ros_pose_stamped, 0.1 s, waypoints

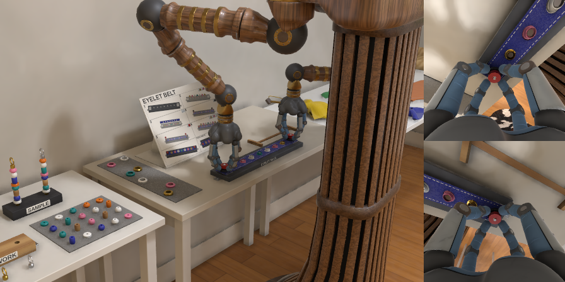R 337 -321 51, 0 0 -100, -47 -88 0, 34, tips 0 -26 178, 27 0 179, 0 27 178, -27 1 178. L 387 120 51, 0 0 -100, -26 -97 0, 35, tips 0 28 179, 28 1 179, 0 -27 178, -27 0 178. Base. Camera -725 1727 942, 55 -75 -38, -81 -59 1
right_pose: {position: {x: 0.3373, y: -0.3212, z: 0.0515}, orientation: {x: -0.971, y: 0.240, z: 0.002, w: 0.001}}
right_gripper: {position: 0.0337}
right_thumb: {thumb_x: 0.0000, thumb_y: -0.0261, thumb_z: 0.1784}
right_index: {index_x: 0.0268, index_y: 0.0002, index_z: 0.1787}
right_middle: {middle_x: 0.0003, middle_y: 0.0272, middle_z: 0.1785}
right_ring: {ring_x: -0.0266, ring_y: 0.0006, ring_z: 0.1784}
left_pose: {position: {x: 0.3869, y: 0.1196, z: 0.0510}, orientation: {x: 0.992, y: -0.130, z: 0.001, w: 0.001}}
left_gripper: {position: 0.0353}
left_thumb: {thumb_x: 0.0000, thumb_y: 0.0281, thumb_z: 0.1789}
left_index: {index_x: 0.0280, index_y: 0.0006, index_z: 0.1793}
left_middle: {middle_x: 0.0005, middle_y: -0.0268, middle_z: 0.1783}
left_ring: {ring_x: -0.0267, ring_y: -0.0002, ring_z: 0.1781}
base: {forward: 0.0000, left: 0.0000, turn_left: 0.000}

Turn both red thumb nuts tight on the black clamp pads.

right_pose: {position: {x: 0.3372, y: -0.3213, z: 0.0519}, orientation: {x: -0.998, y: -0.055, z: 0.003, w: 0.001}}
right_gripper: {position: 0.0341}
right_thumb: {thumb_x: 0.0000, thumb_y: -0.0273, thumb_z: 0.1784}
right_index: {index_x: 0.0276, index_y: 0.0004, index_z: 0.1788}
right_middle: {middle_x: 0.0003, middle_y: 0.0272, middle_z: 0.1788}
right_ring: {ring_x: -0.0268, ring_y: 0.0006, ring_z: 0.1784}
left_pose: {position: {x: 0.3870, y: 0.1197, z: 0.0510}, orientation: {x: 0.989, y: 0.146, z: 0.000, w: 0.000}}
left_thumb: {thumb_x: 0.0000, thumb_y: 0.0284, thumb_z: 0.1790}
left_index: {index_x: 0.0284, index_y: 0.0006, index_z: 0.1794}
left_middle: {middle_x: 0.0005, middle_y: -0.0275, middle_z: 0.1784}
left_ring: {ring_x: -0.0271, ring_y: -0.0002, ring_z: 0.1783}
base: {forward: 0.0001, left: -0.0001, turn_left: 0.000}
